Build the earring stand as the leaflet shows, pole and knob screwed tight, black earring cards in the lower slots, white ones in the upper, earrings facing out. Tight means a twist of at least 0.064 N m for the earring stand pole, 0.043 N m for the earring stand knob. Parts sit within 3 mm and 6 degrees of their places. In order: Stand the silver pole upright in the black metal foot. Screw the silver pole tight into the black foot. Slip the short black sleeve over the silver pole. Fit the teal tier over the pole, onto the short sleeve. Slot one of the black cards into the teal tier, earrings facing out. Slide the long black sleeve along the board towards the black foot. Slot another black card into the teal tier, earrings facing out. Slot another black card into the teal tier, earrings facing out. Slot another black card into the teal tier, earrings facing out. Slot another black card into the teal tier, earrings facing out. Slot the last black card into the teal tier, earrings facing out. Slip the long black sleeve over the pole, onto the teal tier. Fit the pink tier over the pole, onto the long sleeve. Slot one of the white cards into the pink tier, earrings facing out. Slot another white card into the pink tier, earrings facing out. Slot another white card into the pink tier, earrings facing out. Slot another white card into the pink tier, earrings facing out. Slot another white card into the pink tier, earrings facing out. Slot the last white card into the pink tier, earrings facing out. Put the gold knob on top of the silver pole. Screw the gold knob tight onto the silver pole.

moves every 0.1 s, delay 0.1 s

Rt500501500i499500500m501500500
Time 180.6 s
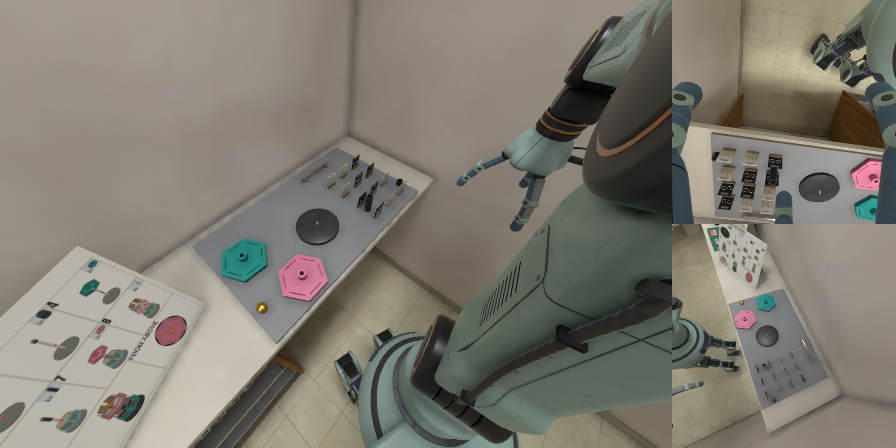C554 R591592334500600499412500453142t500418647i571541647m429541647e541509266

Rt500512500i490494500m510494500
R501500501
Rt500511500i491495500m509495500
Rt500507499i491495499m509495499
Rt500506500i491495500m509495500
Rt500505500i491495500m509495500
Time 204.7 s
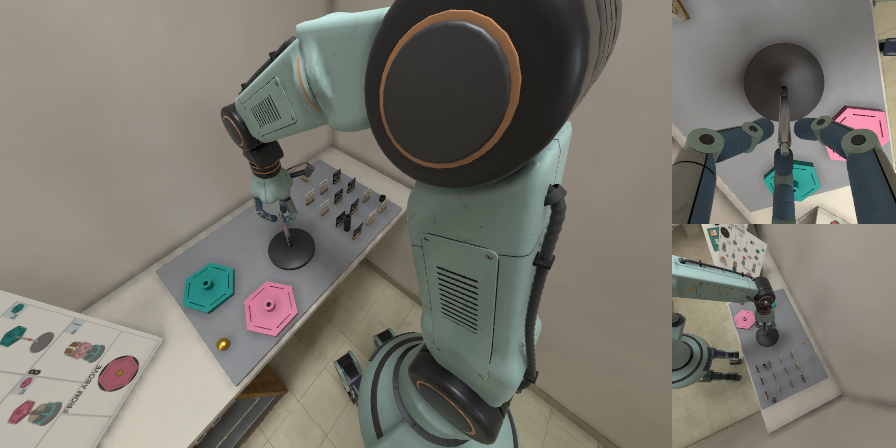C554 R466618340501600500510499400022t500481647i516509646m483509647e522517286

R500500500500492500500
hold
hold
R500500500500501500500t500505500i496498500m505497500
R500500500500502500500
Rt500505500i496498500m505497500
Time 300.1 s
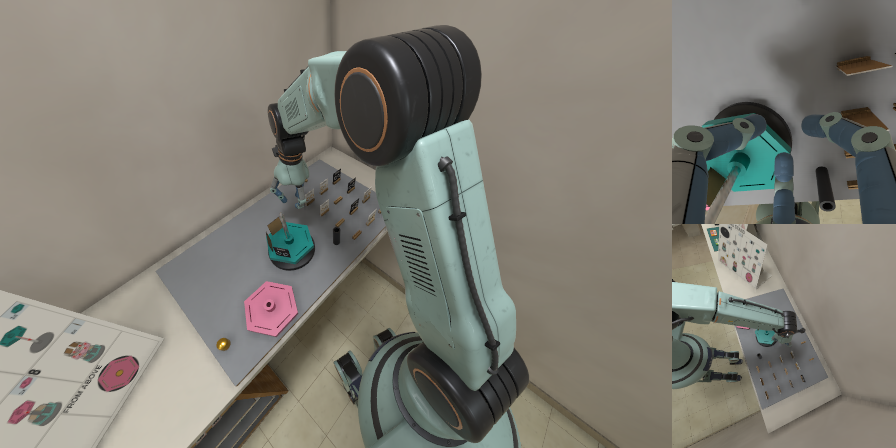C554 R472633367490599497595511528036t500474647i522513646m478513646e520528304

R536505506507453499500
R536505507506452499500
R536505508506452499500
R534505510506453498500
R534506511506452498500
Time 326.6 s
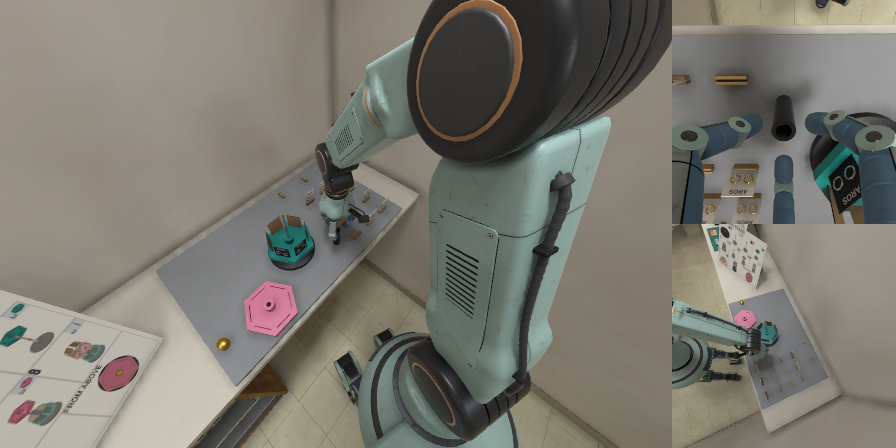C554 R502642346500600500405500468038t500473646i524514647m477513647e530517292

R500510500t500504500i496498500m505497499
R500508500t500504501i496498500m505497500
R500507500t500504500i496498500m505497500
R500505500t500504500i496497500m504498500
Rt500505500i496497500m505497500
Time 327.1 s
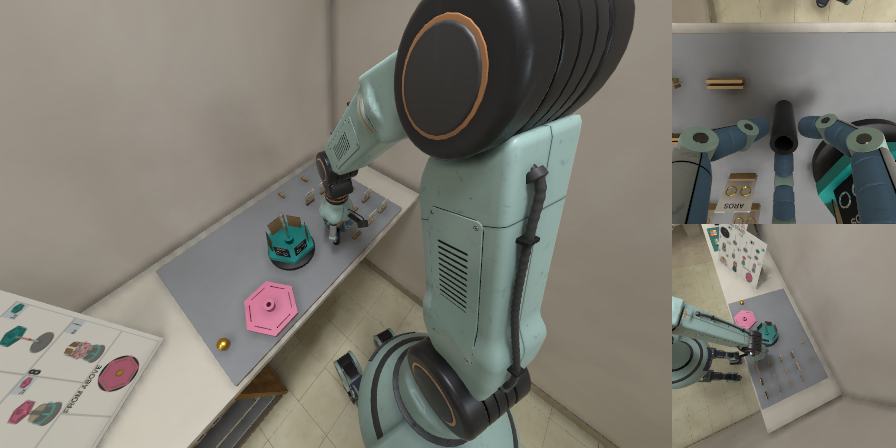C554 R502646346500600499405500468026t500478647i519511647m483509647e528519294

Rt500505500i496497500m505497500
Rt500505500i495498500m505497500
Rt500502499i497499499m503499498
Rt500504498i493496497m507496496
Rt500508496i489494494m511494493
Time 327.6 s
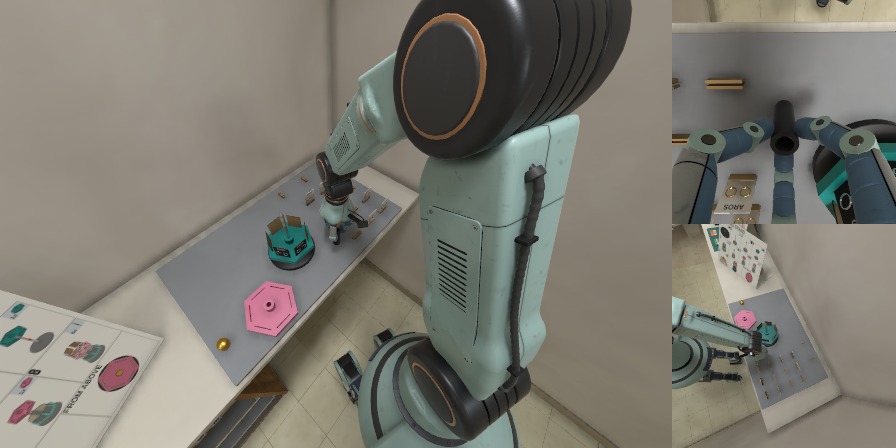C554 R502646346500600499405500468020t500481647i516509647m486508647e528519294

R500499500i489493494m512493494
R500494500t500508496m511494494
R500488500
R497480499i489494494
R491473498m511495495
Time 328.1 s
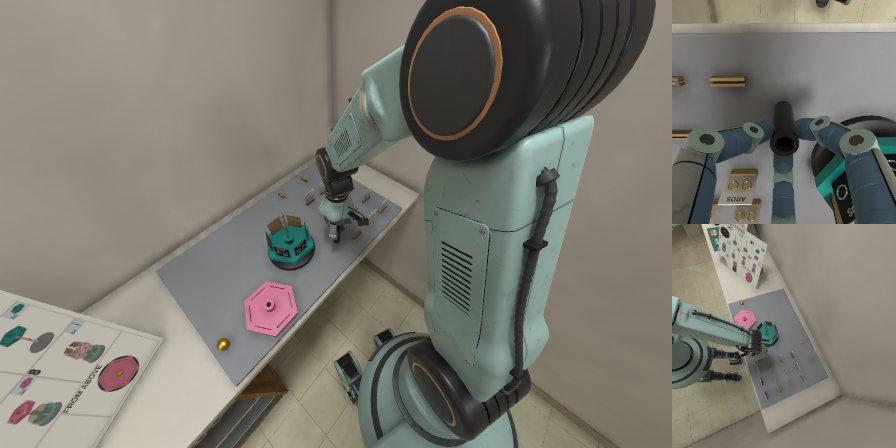C554 R501640346500600500405500468018t500482646i516509647m487507646e530517291

R482464496
R473457495
R469453495
R469453495
R470452494
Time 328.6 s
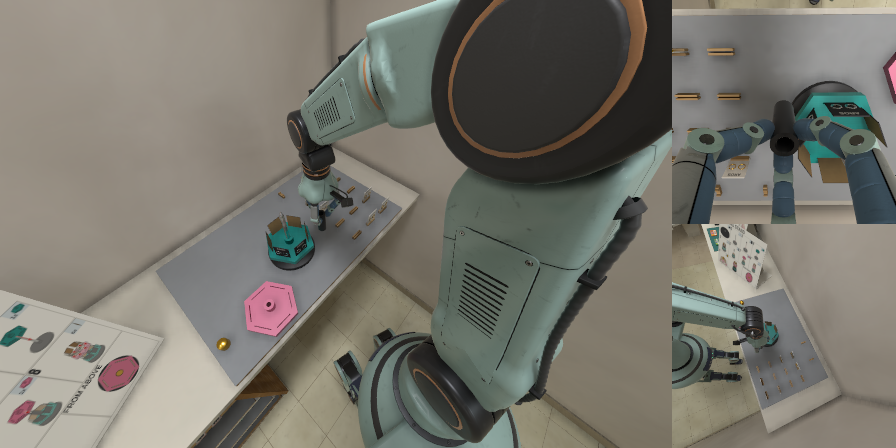C554 R488618343501600500405501468018t500482646i515509646m486507647e532513281

R470452494
R468456494
R466462494
R468471495
R473481496
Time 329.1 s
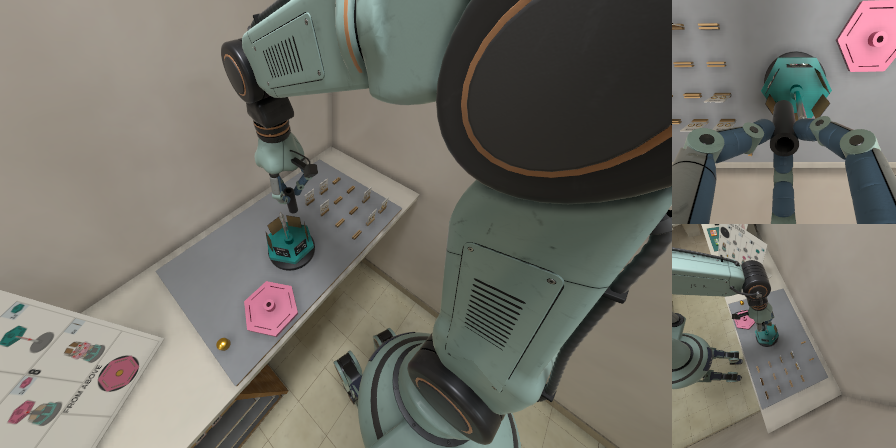C554 R471595340501600500405501468018t500482646i515509646m486507647e530513280

R484494497
R493504499
R498506500i490493494m512496494
R499504500
hold
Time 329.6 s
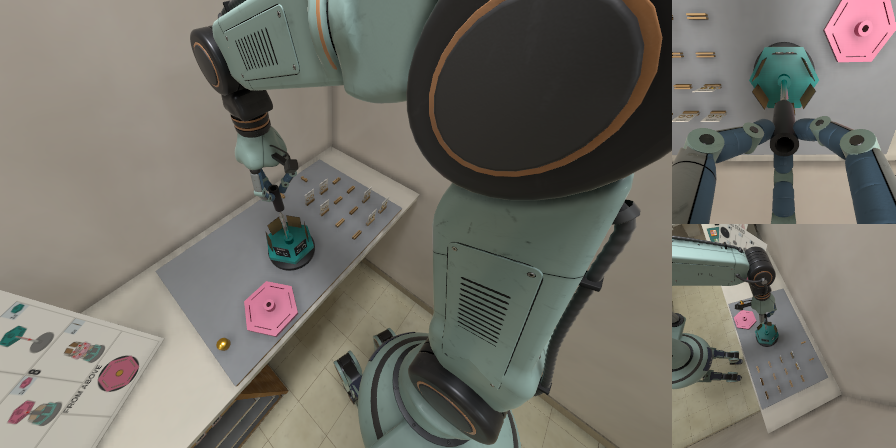C554 R466595339501600500405500468018t500482646i516509646m487507646e527514281

hold
hold
R500506501
R500511502499500501500
R500513502
